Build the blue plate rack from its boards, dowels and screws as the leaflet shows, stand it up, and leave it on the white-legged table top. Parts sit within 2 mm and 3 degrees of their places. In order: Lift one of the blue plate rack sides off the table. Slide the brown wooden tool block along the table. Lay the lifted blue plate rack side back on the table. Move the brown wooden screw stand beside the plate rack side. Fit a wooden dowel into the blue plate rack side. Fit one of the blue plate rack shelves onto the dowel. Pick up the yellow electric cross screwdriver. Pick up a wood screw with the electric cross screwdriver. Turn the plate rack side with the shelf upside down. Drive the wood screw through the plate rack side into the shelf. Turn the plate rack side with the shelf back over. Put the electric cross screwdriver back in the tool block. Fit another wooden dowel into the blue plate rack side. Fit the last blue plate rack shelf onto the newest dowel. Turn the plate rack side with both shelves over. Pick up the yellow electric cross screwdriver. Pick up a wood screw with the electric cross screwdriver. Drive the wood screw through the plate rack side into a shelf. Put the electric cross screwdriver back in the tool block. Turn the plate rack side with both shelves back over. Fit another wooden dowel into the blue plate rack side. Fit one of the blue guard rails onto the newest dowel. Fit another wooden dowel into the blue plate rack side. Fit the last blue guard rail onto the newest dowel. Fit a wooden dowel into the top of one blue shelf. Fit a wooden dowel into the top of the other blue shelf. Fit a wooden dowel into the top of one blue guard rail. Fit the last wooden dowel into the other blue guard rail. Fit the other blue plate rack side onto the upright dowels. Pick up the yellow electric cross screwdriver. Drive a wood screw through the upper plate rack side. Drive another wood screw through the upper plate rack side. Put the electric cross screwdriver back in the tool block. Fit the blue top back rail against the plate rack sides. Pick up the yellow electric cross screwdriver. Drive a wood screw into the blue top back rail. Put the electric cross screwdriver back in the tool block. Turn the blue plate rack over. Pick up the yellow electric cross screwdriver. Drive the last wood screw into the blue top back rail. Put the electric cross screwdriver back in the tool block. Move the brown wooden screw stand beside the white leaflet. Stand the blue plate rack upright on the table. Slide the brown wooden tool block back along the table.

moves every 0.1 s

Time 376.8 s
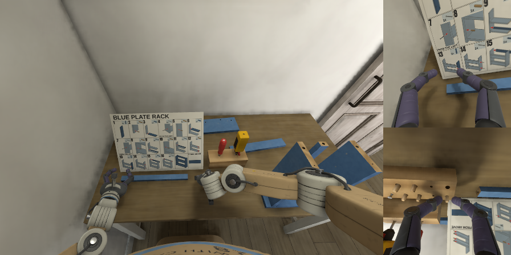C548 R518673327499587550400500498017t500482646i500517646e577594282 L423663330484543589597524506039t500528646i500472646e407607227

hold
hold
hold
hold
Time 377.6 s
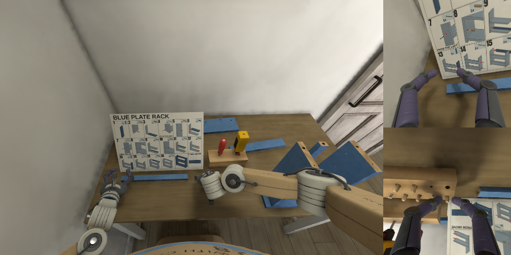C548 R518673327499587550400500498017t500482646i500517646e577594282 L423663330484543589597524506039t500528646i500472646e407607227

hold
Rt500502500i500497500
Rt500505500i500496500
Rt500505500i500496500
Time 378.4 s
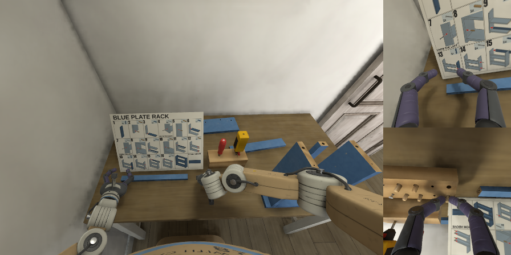C548 R518672327499586550400500498005t500489647i500511647e578594282 L423663330484543589597525506039t500528646i500472646e407607227

Rt500506499i500499499
Rt500506497i500492496
Rt500510494i500484492
Rt500514493i500477489
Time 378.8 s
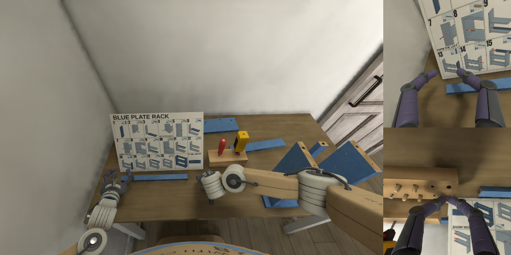C548 R518673327499587550400500498001t500491646i500509646e578594282 L423663330484543589597525506039t500528646i500472646e407607227

hold
hold
Ri500480490
hold
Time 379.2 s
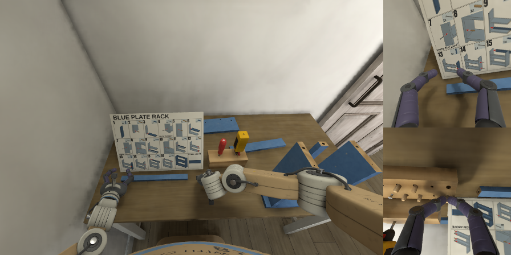C548 R518673327499587550400500498001t500491646i500508646e578594282 L423663330484543589597524506039t500528646i500472646e407607227

hold
hold
hold
hold
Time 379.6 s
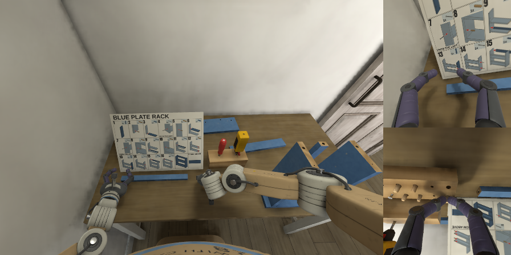C548 R518673327499587550400500498001t500491646i500508646e578594282 L423663330484543589597525506039t500528646i500472646e407607227

hold
hold
hold
hold
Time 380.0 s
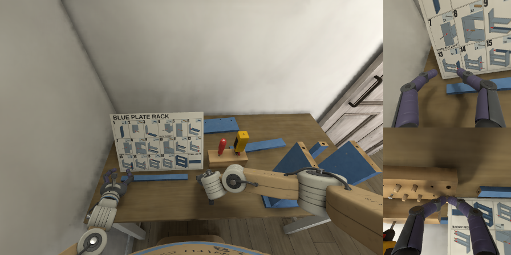C548 R518673327499587550400500498001t500491646i500508646e578594282 L423663330484543589597524506039t500528646i500472646e407607227

hold
hold
hold
hold
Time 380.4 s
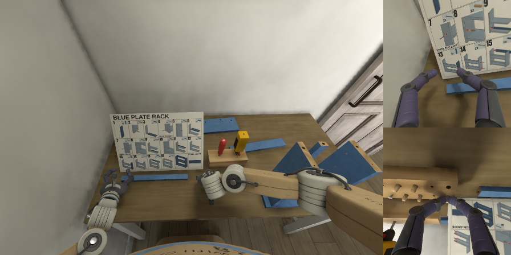C548 R518673327499587550400500498001t500491646i500508646e578594282 L423663330484543589597524506039t500528646i500472646e407607227

hold
hold
hold
R501500498
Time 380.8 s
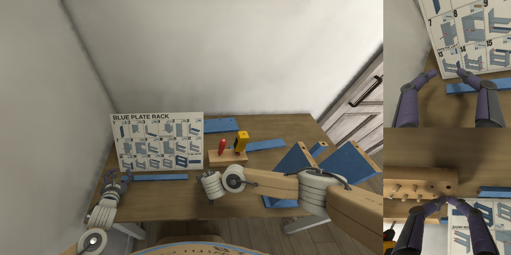C548 R518673327499587550400500498001t500491646i500508646e578594282 L423663330484543589597524506039t500528646i500472646e407607227

R501499498
R501497498
R501495499t500506498i500490496
R501494499t500503499i500494498
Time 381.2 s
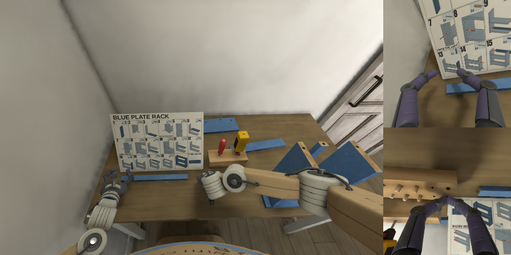C548 R518672327498587550400500498000t500494645i500505645e578594282 L423663330484543589597524506039t500528646i500472646e407607226

R501493499t500505498i500491497
R501492499t500508496i500488494
R500491499t500510496i500486493
R500492499t500511495i500484492
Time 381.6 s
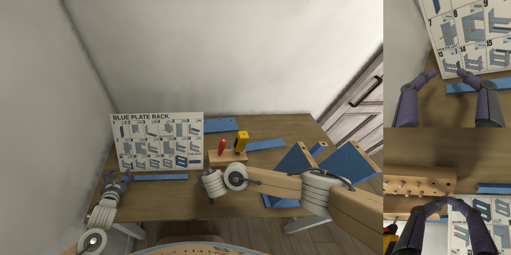C548 R518669327498587550400499498000t500494645i500505646e579594282 L423663330484543589597524506039t500528646i500472646e407607226

R500495499t500512494i500482490
Rt500513494i500481490
Rt500505497i500491496
R501499499t500500499i500498499
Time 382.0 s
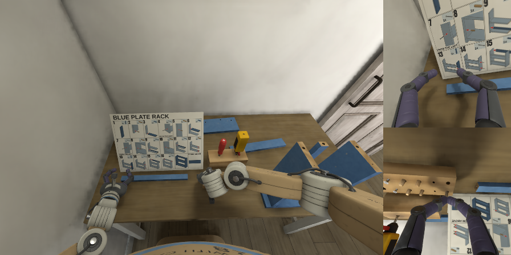C548 R518668327498587550400500498000t500493645i500505646e579594281 L423663330484543589597524506039t500528646i500472646e407607226

Ri500498499
Rt500501499
Ri500498499
R501497501t500500499i500500499
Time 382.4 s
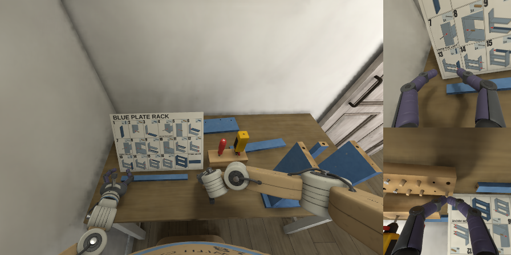C548 R518668327498587550400500498000t500492645i500506646e579594281 L423663330484543589597524506039t500528646i500472646e407607226

R501495503500501500500t500495500i500506500
R500494504500502500500t500490501i500511501
R500494504500503500500t500490501i500511501
R501495503t500494501
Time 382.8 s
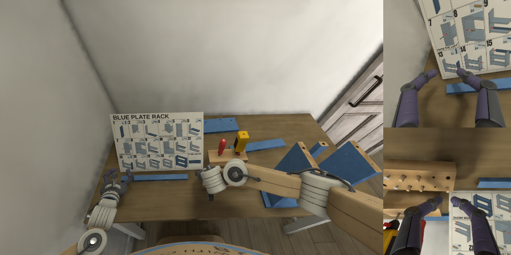C548 R518666329500587550400499501017t500482646i500516646e578595281 L423663330484543589597524506039t500528646i500472646e407607226

Rt500498500
R501499499i500501500
Rt500501500
Ri500499500
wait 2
R500503499
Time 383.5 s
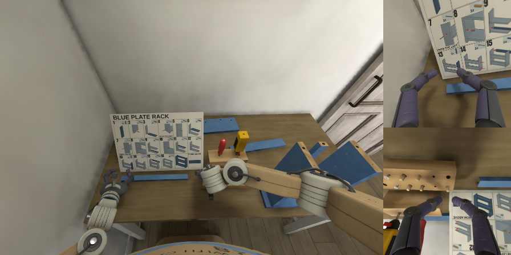C548 R519666329500587550400500501018t500482646i500517647e578595281 L423663330484543589597524506039t500528646i500472646e407607226

R500509499501500499500
R500511500
R500510500
R500508499
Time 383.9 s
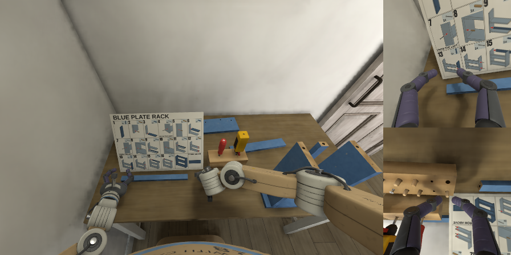C548 R518671329501586550400501501018t500482646i500517647e576594282 L423663330484543589597524506039t500528646i500472646e407607226

R501506498
R501504498
hold
hold
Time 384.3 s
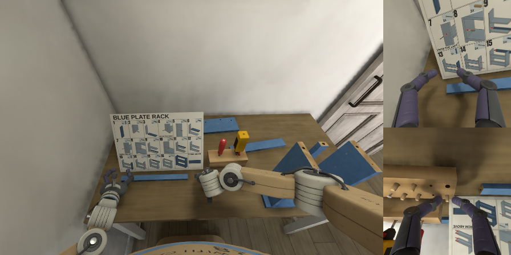C548 R518673329501586551400501501018t500482646i500517647e576594282 L423663330484543589597524506039t500528646i500472646e407607227

hold
hold
hold
hold
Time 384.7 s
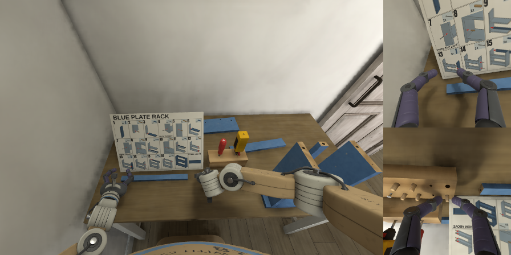C548 R518673329501586551400501501018t500482646i500517647e576594282 L423663330484543589597524506039t500528646i500472646e407607227

hold
hold
hold
hold
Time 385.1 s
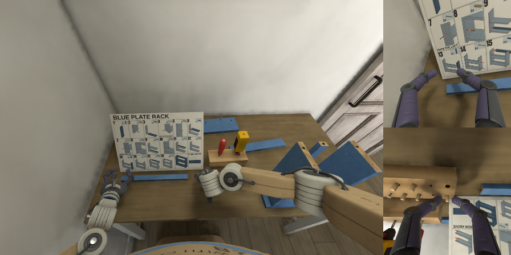C548 R518673329501586551400501501018t500482646i500517647e576594282 L423663330484543589597524506039t500528646i500472646e407607227

hold
hold
hold
hold
